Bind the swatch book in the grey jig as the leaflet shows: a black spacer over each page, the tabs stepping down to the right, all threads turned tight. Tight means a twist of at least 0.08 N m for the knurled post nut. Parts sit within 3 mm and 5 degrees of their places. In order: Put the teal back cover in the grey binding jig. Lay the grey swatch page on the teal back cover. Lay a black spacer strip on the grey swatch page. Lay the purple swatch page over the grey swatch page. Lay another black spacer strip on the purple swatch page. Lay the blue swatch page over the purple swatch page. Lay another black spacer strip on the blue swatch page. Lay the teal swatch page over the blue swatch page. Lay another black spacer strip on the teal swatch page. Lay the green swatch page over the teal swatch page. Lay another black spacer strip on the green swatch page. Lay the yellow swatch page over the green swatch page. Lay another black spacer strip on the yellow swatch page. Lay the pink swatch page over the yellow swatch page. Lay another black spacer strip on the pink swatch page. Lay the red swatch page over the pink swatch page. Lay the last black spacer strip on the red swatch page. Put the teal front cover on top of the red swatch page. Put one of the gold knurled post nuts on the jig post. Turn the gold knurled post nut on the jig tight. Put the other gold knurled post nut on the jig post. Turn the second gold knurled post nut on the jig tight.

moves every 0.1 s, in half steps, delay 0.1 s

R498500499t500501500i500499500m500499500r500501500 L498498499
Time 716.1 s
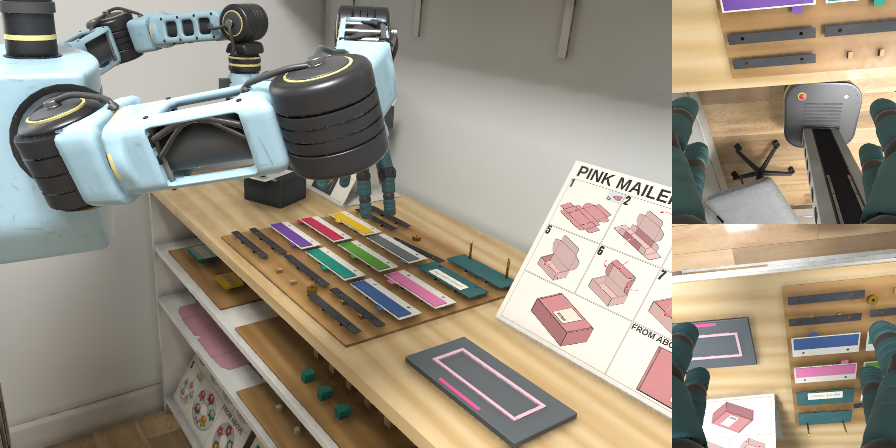C522 R511574462500600500455500589112t519434631i519566631m481566631r481434631e500531387 L461578547500600500545500411112t519566631i519434631m481434631r481566631e392535578

R500510498t500512500i500488500m500488500r500512500
R499528496
R505556488500502500500t500511500i500489500m500489500r500511500
R513584478500506500500t500511499i500490499m500490499r500510499 L500500498
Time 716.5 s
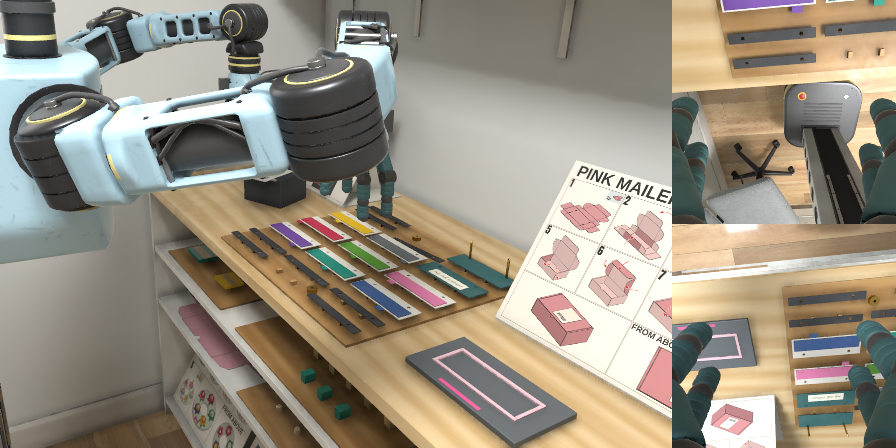C522 R511576462500600500455500589095t519445631i519556632m481556632r481444632e500532387 L461578547500600500545500411112t519566631i519434631m481434631r481566631e392534578

R520596466500518500500t500511500i500489500m500489500r500511500
R526594458500530500500t500511500i500489500m500489500r500511500
R529580451500540500500t500510500i500489500m500489500r500511500
R530566449500546498500t500505500i500491500m500491500r500509500
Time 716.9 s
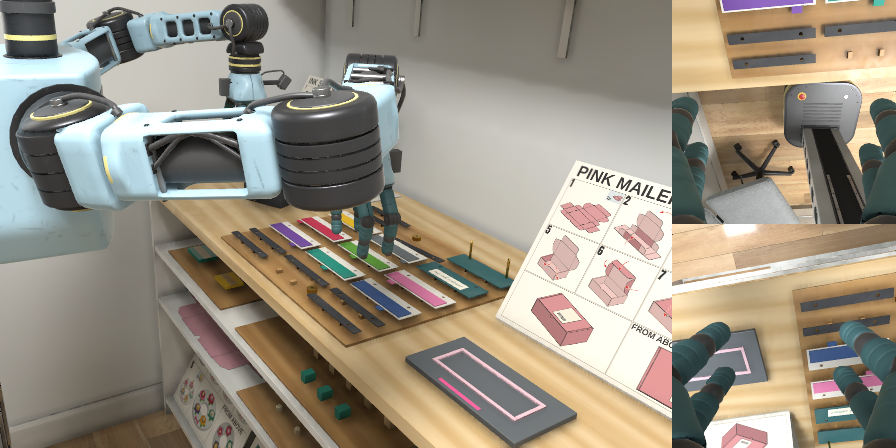C522 R514590457500600500464500593070t519458631i519544631m481544631r481456631e499537383 L461578547500600500545500411112t519566631i519434631m481434631r481566631e392535578

R532552448500548498500t500504500i500496500m500496500r500504500e486516462
R532542448500550498500
R534532448500550500500t500507499i500492499m500492499r500508499
R534524448500550500500t500501500i500499500m500499500r500501500
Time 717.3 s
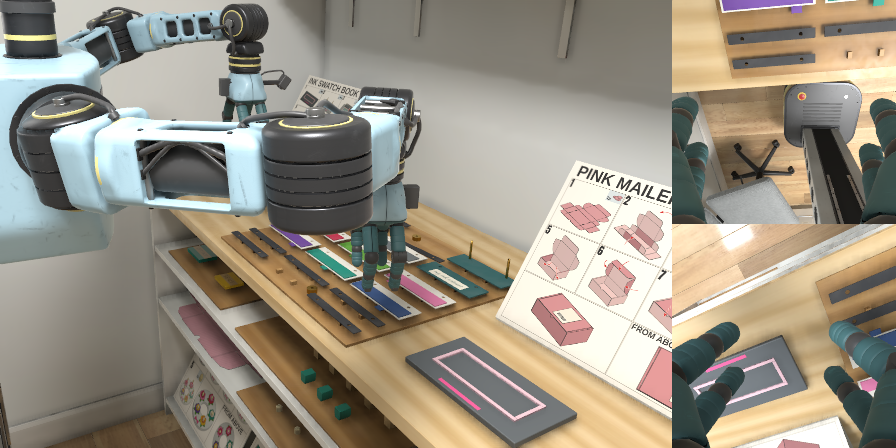C522 R519598450500600500489500599059t519463631i519538631m481538631r481462631e497541377 L461578547500600500545500411112t519566631i519434631m481434631r481566631e392535578

R534516448500550500500t500506499i500491499m500491499r500509499
R533512450500550498500t500498500i500502500m500502500r500498500
R533506450500550498500
R533502450500550498500
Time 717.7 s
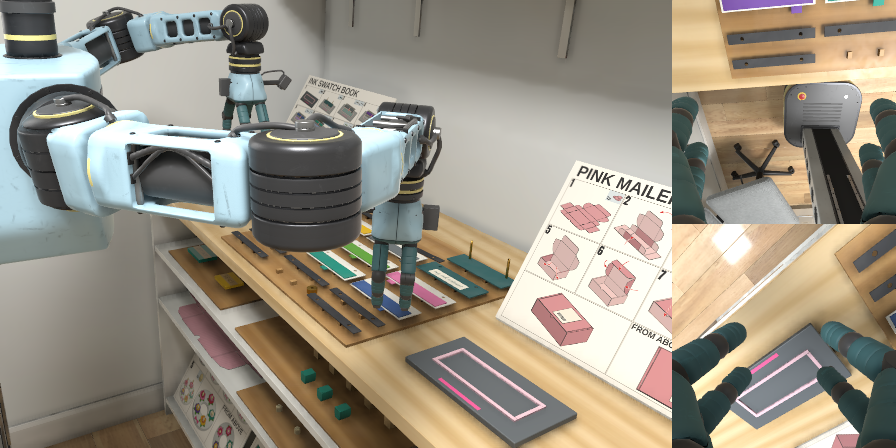C522 R525601442500600500516500599051t519466631i519533631m481533631r481467631e495543372 L461578547500600500545500411112t519566631i519434631m481434631r481566631e392535578

R533500450500550500500
R532500448500550500500
R534500448500550500500
R534498448500550500500
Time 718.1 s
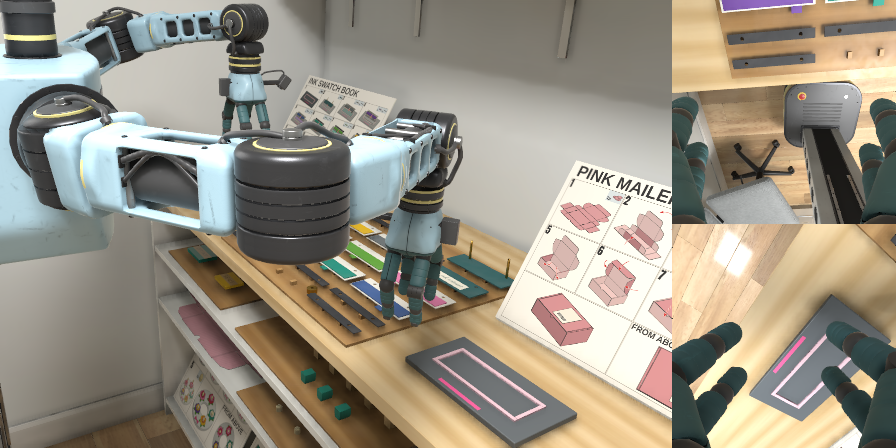C522 R530602434500600500542500591056t519464631i519536631m481536631r481464631e492544368 L461578547500600500545500411112t519566631i519434631m481434631r481566631e392535578

R534498448500550500500
R535498445500550498500
R537498443498550499500
R538498441498550499500e491494490
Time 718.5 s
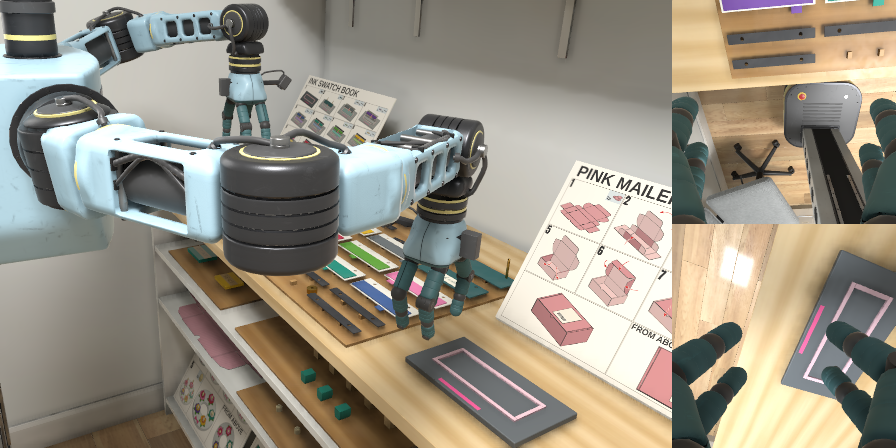C522 R535602427500600501562500579056t519464631i519536631m481536631r481464631e490544364 L461578547500600500545500411112t519566631i519434631m481434631r481566631e392535578

R542500438500550500500
R547498432500550500500
R545498433500546500500
R540498440500536500500
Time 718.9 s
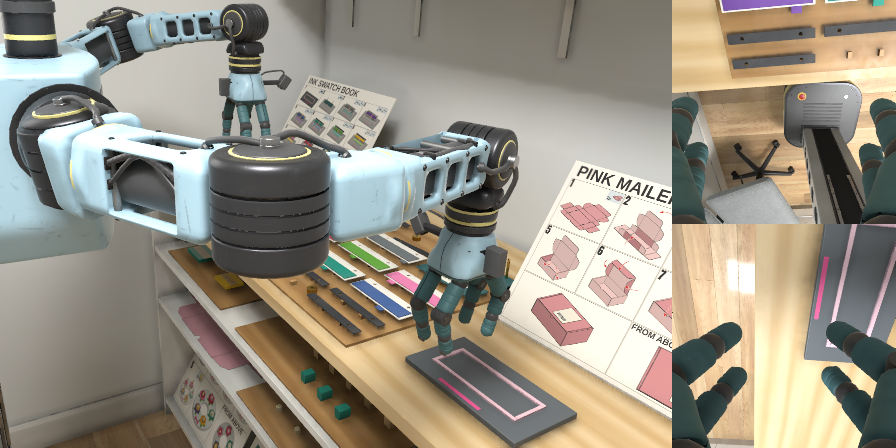C522 R543602416500600500582500557056t519464631i519536631m481536631r481464631e488544362 L461578547500600500545500411112t519566631i519434631m481434631r481566631e392534578

R528500456500524498500
R516500473500514498500
hold
hold
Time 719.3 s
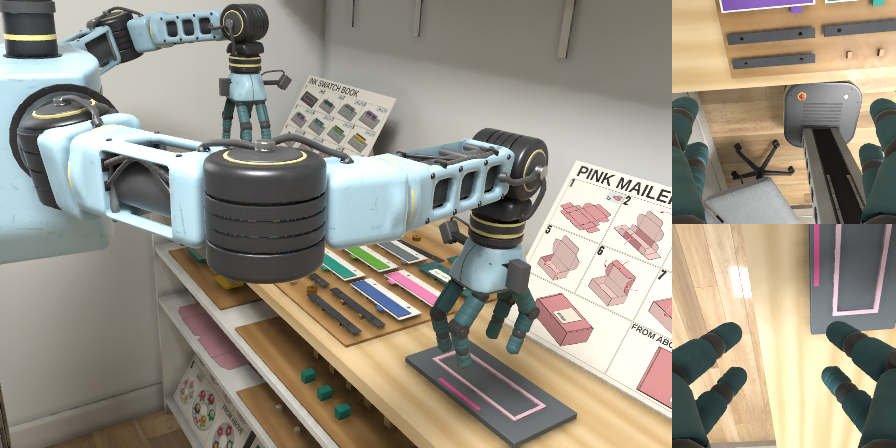C522 R547602409500600500589500545056t519464631i519536631m481536631r481464631e488544361 L461578547500600500545500411112t519566631i519434631m481434631r481566631e392534578

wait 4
R496496501
hold
hold
hold
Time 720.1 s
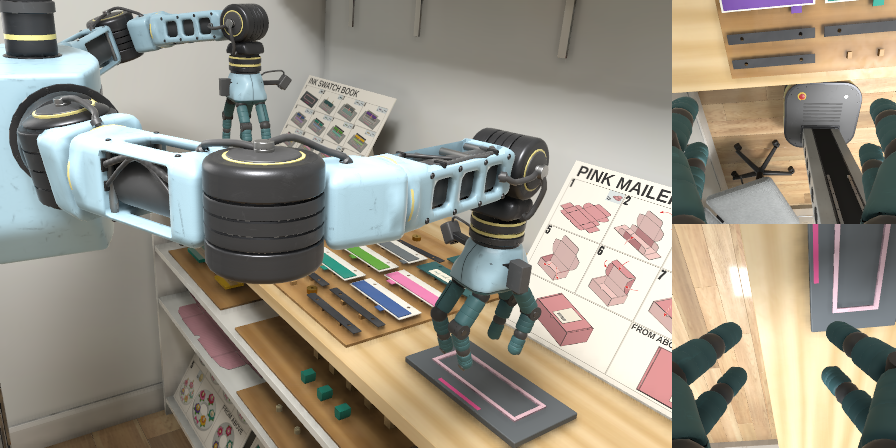C522 R547602409500600500590500545056t519464631i519536631m481536631r481464631e487544361 L461578547500600500545500411112t519566631i519434631m481434631r481566631e392534578

hold
B501501504
B504504513
R496498501 B509507527
B514511541
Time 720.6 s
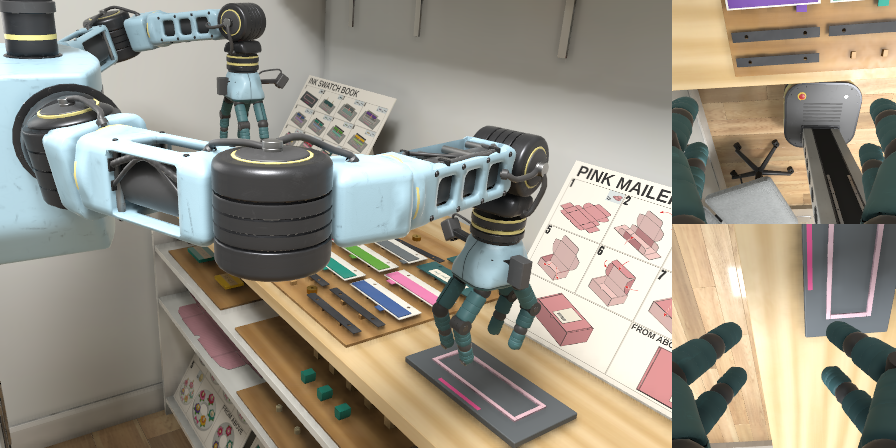C522 R549602414500600501588499547056t519464631i519536631m481536631r481464631e489544363 L459578549500600500547500412112t519566631i519434631m481434631r481566631e391534579

B518515553
B520518563
B522520570
B524522575
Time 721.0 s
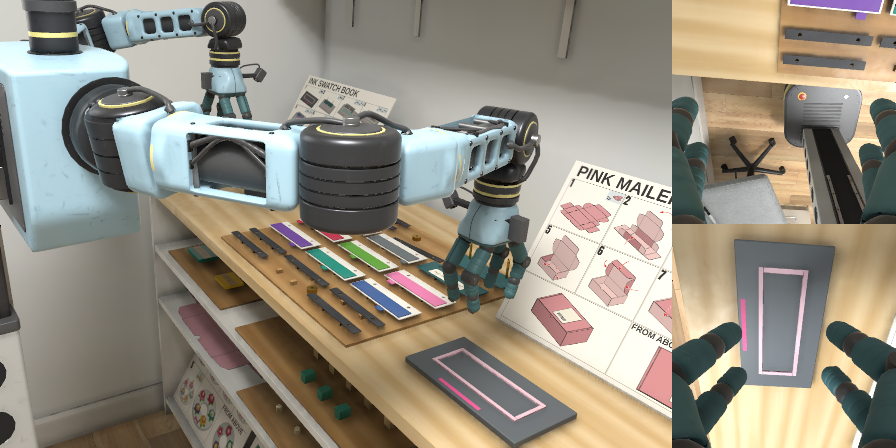C522 R556602449500600500580500560056t519464631i519536631m481536631r481464631e504544386 L447578569500600500561500420112t519566631i519434631m481434631r481566631e376535586

B525523577
B524523578
B523522575
B522520570
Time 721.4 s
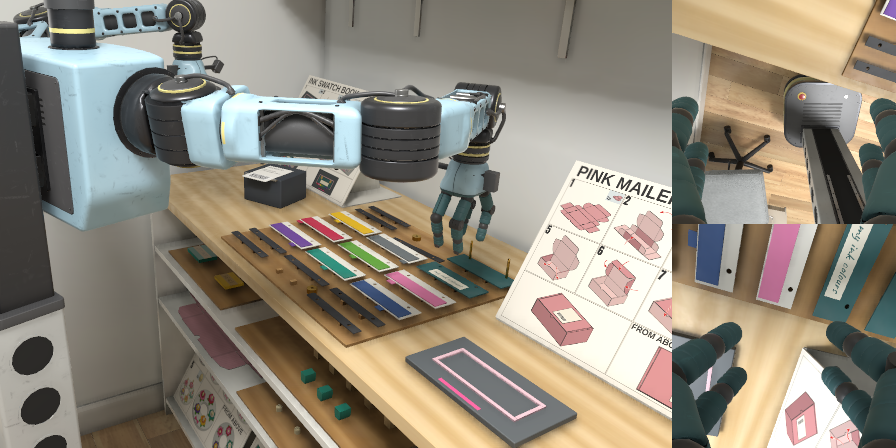C522 R557602499500600500564500577056t519464631i519536631m481536631r481464631e520544425 L423578591500600500577500436112t519566631i519434631m481434631r481566631e350534591

B520517561
B517514551
B513511539
B508508527
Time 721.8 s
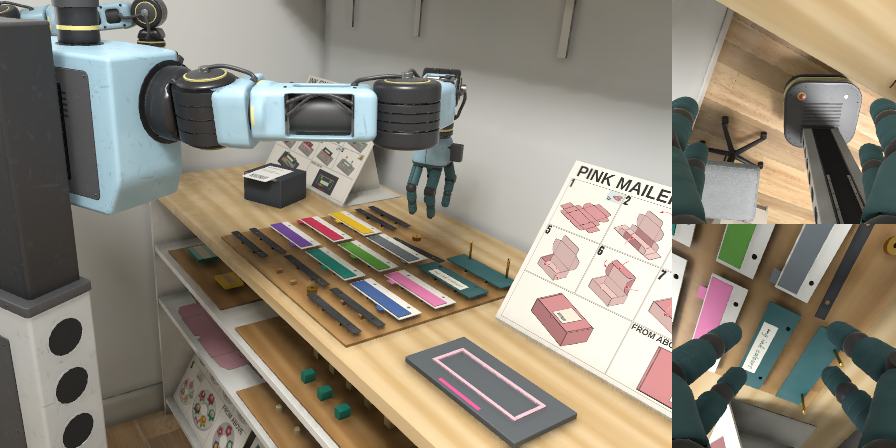C522 R550601536500600500550500586056t519464631i519536631m481536631r481464631e526544459 L402578604500600499587500450112t519566631i519434631m481434631r481566631e329534592

B504504513
hold
hold
hold
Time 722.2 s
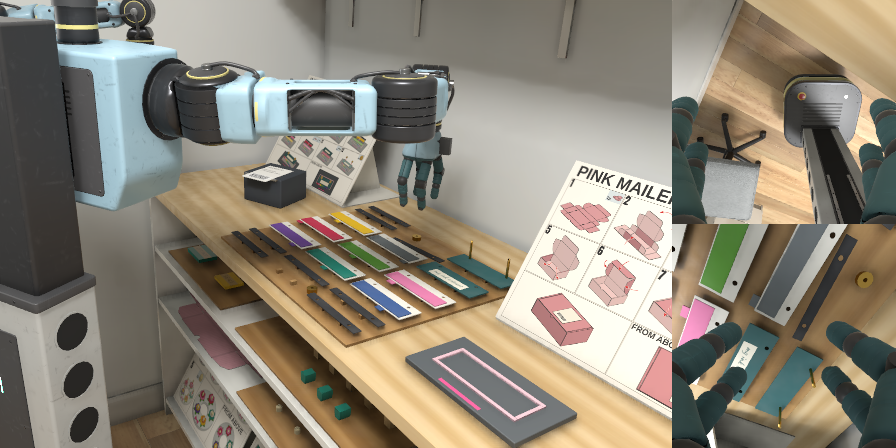C522 R547601543500600500547500588056t519464631i519536631m481536631r481464631e527544469 L397578606500600500588500453112t519566631i519434631m481434631r481566631e323534591

hold
hold
hold
hold
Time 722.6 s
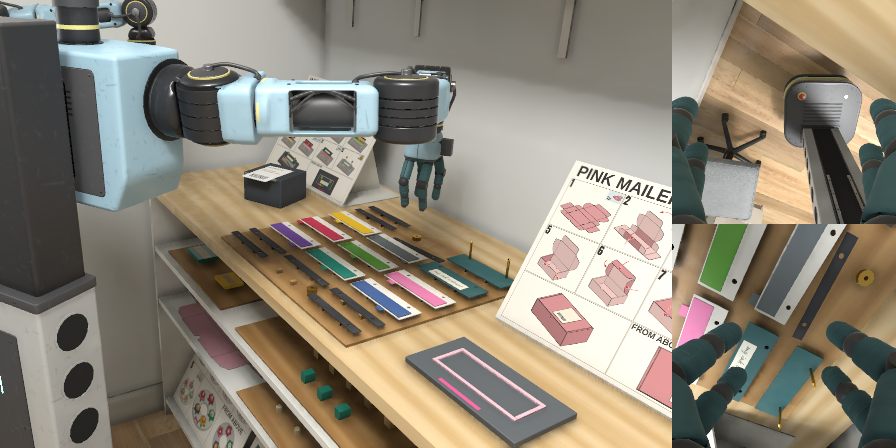C522 R548601543500600500547500588056t519464631i519536631m481536631r481464631e527544469 L398578606500600500588500453112t519566631i519434631m481434631r481566631e324534591

hold
hold
hold
R513498493500504500500
R531500486500510500500
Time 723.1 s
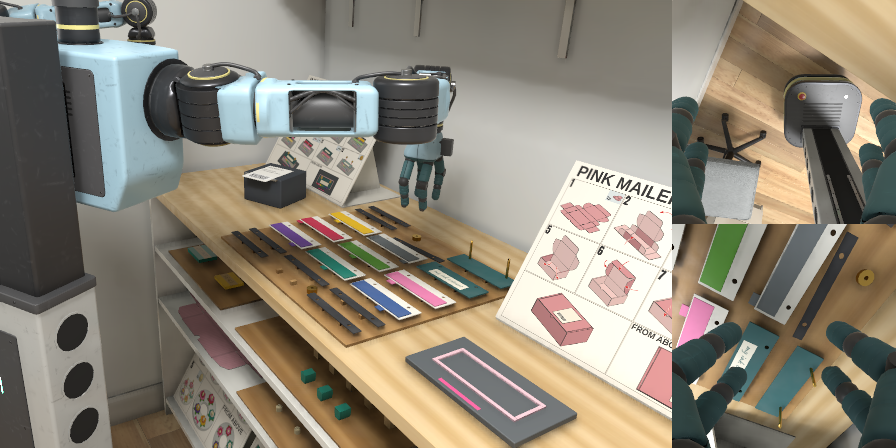C522 R548601543500600500547500588056t519464631i519536631m481536631r481464631e527544469 L398578606500600500588500453112t519566631i519434631m481434631r481566631e324534591

R556500475500522500500
R574500468500532500500
R584500464500540500500
R586500463500544498500
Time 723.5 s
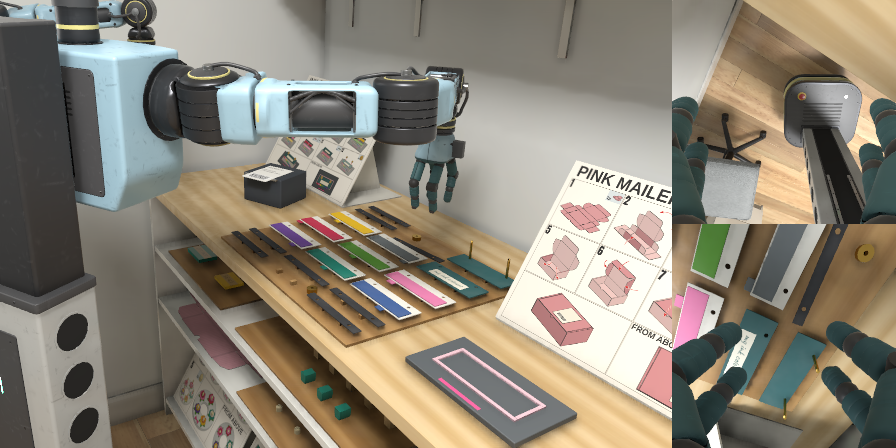C522 R554602540500600500555500584056t519464631i519536631m481536631r481464631e527545469 L398578606500600500588500453112t519566631i519434631m481434631r481566631e324534591

R586506463500548498500
R584516464500548498500
R580534465500546498500
R573550469500542498500
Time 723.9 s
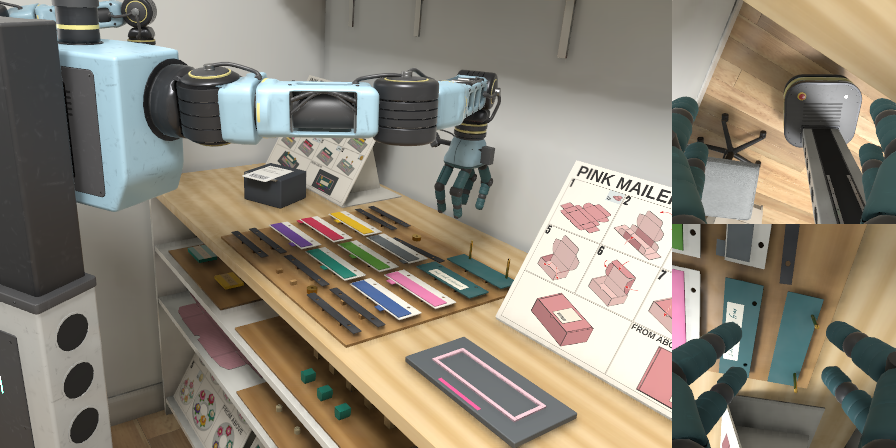C522 R568603535499600500573500568056t519464631i519536631m481536631r481464631e527545470 L398578606500600500588500453112t519566631i519434631m481434631r481566631e323534591

R550558477500530498500
R529554486
R511536493500508498500
hold
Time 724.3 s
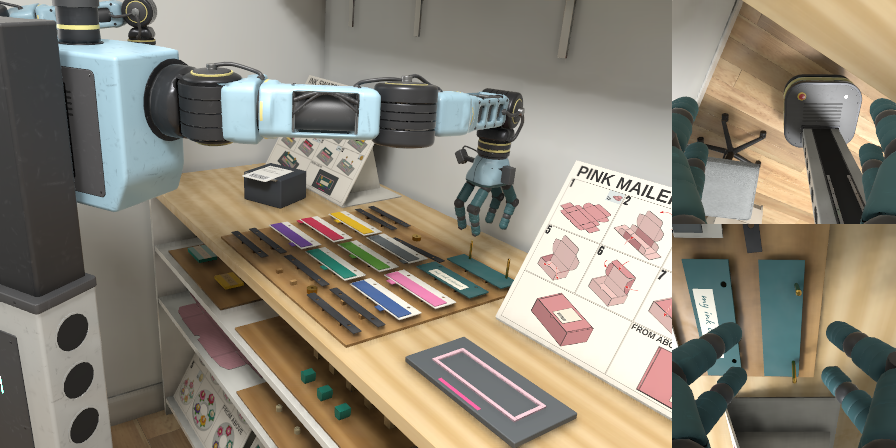C522 R577611531499600500585501553056t519464631i519536631m481536631r481464631e527547474 L398578606500600500588500453112t519566631i519434631m481434631r481566631e323534591

R498506499
hold
hold
hold
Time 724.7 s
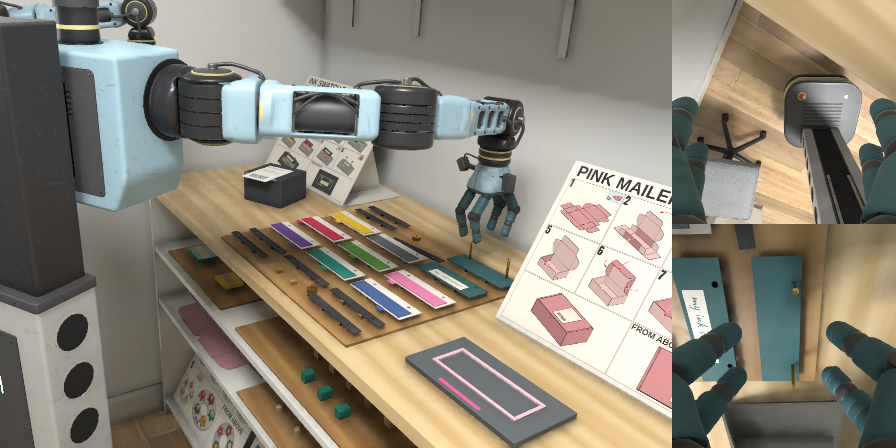C522 R578613531500600500585500552056t519464631i519536631m481536631r481464631e527548474 L398578606500600500588500453112t519566631i519434631m481434631r481566631e323534591

R499516494
R498532490
R498552486e501508504
R500562484
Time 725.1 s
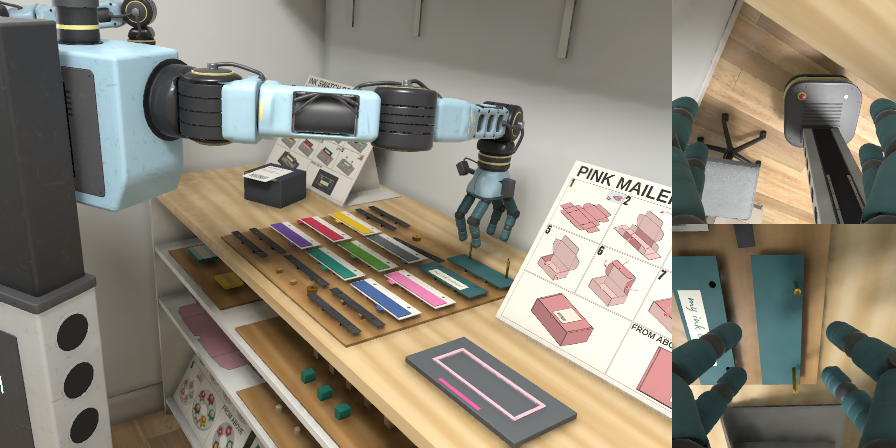C522 R578616530500600500585500552056t519464631i519536631m481536631r481464631e527549474 L398578606500600500588500453112t519566631i519434631m481434631r481566631e324534591

R500568484
R498570484
R498560490
R496546493
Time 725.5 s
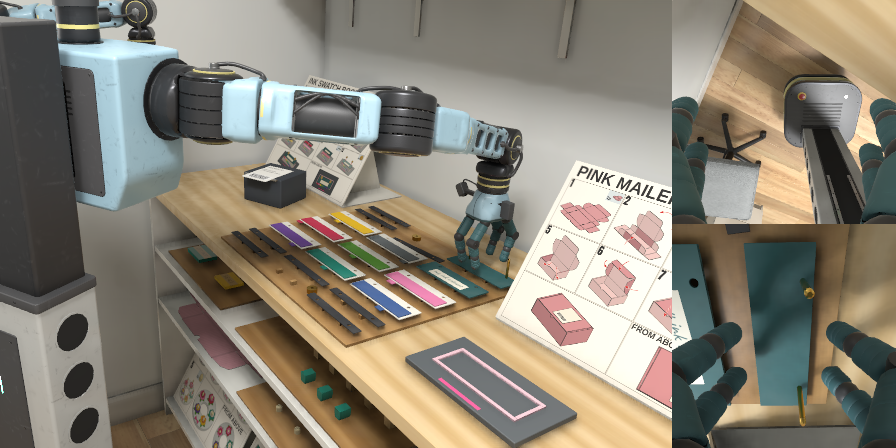C522 R578627528500600499585501552056t519464631i519536631m481536631r481464631e527551474 L398578606500600500588500453112t519566631i519434631m481434631r481566631e323534591

R497528497
hold
hold
hold
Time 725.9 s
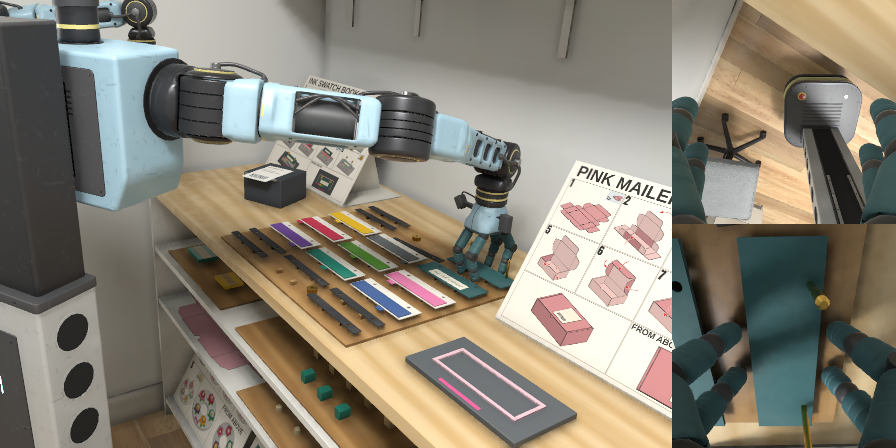C522 R578632527500600500585500552056t519464631i519536631m481536631r481464631e527553475 L398578606500600500588500453112t519566631i519434631m481434631r481566631e323534591

hold
Rt500505500i500495500m500495500r500505500
hold
Rt500505500i500495500m500495500r500505500
Rt500502500
Rt500503499i500494499m500494499r500506499
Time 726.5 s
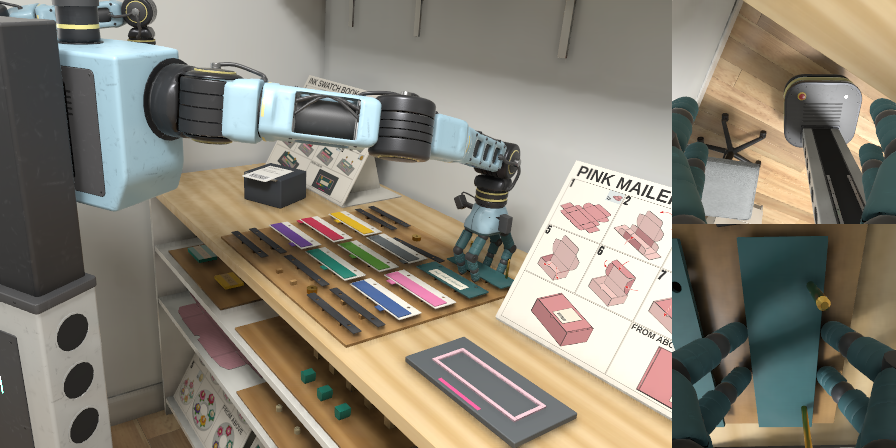C522 R578632527500600500585500552048t519469631i519532631m481532631r481468631e527553475 L398578606500600500588500453112t519566631i519434631m481434631r481566631e323534591

hold
Rt500504500
hold
R498494499t500503500
R498480499
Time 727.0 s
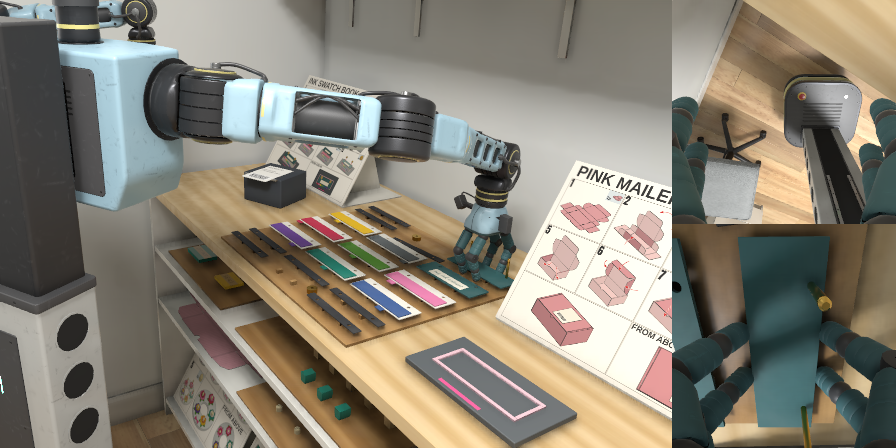C522 R578632527500600500585500552045t519470631i519531631m481531631r481470631e527553475 L398578606500600500588500453112t519566631i519434631m481434631r481566631e323534591

R497458497
R491426490
R484400477
R469386459
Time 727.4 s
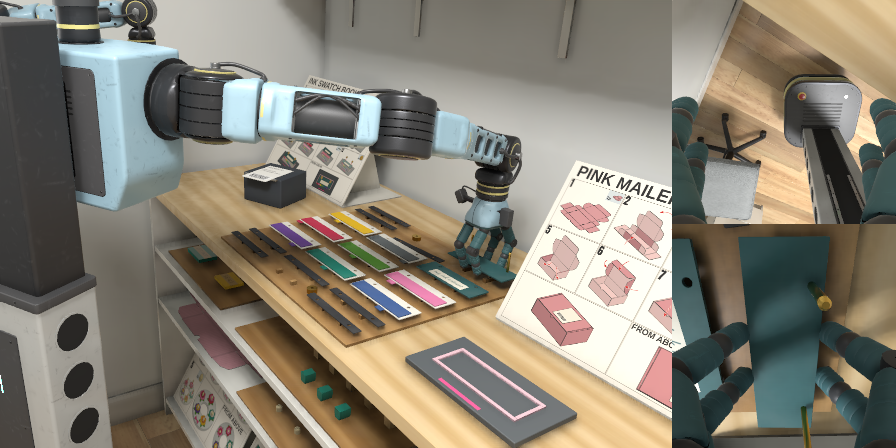C522 R578627527500600500585500552045t519470631i519531631m481531631r481470631e527551473 L398578606500600500588500453112t519566631i519434631m481434631r481566631e323534591

R457384437
R443400414
R434418395
R432444379
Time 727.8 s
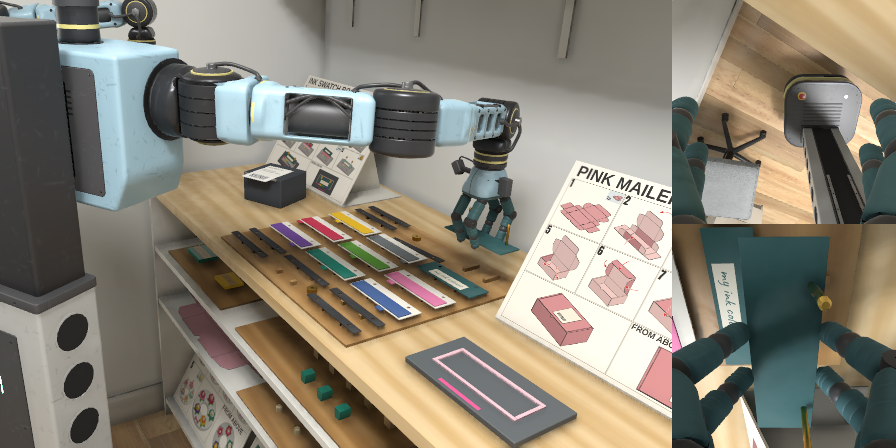C522 R573610519501600500585499552045t519470631i519531631m481531631r481470631e525547459 L398578606500600500588500453112t519566631i519434631m481434631r481566631e323534591

R435466368e441516375 Le502502501
R445484359e430522380
R454494355e424526391
R466498352
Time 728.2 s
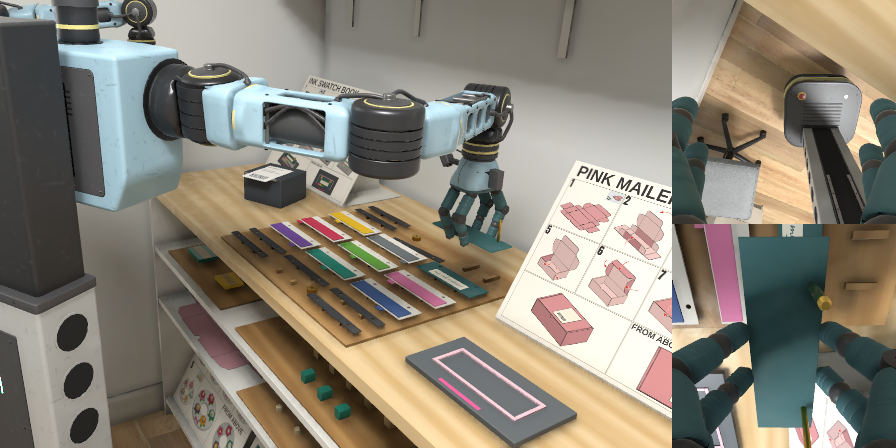C522 R563603500501600500585499552045t519470631i519531631m481531631r481470631e517549439 L398578606500600500588500453112t519566631i519434631m481434631r481566631e324535591

R475500347
R483500345
R485500345
R487504346e421508442
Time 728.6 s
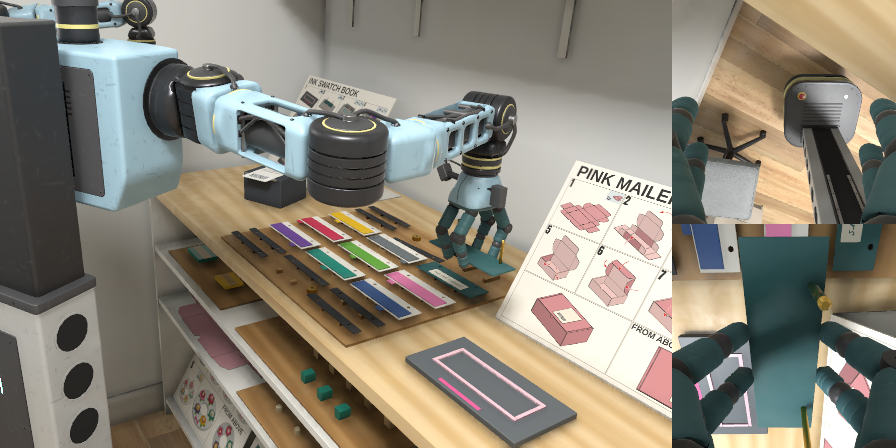C522 R559603478501600500585499552045t519470631i519531631m481531631r481470631e504552424 L398578606500600500588500453112t519566631i519434631m481434631r481566631e324534591

R490512348e425510451
R491528352e430516460
R491546360
R491570376
